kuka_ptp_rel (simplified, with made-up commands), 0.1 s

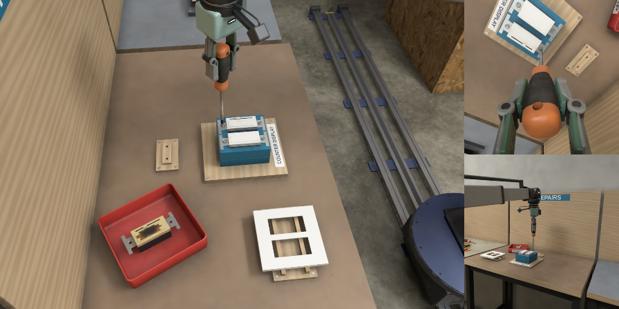R joints 2 98 197 197 -1 -97 -129, 902 -32 225, 3 -1 -100, 80 60 1, 32. Torso joints 701. Base. Camera 944 572 700, -7 -63 -77, -99 11 0

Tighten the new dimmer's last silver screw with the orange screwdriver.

PTP_REL {A1 -0.04, A2 -0.15, A3 0.0, A4 0.0, A5 -0.16, A6 0.21, A7 6.00}
GRIP(22.3)
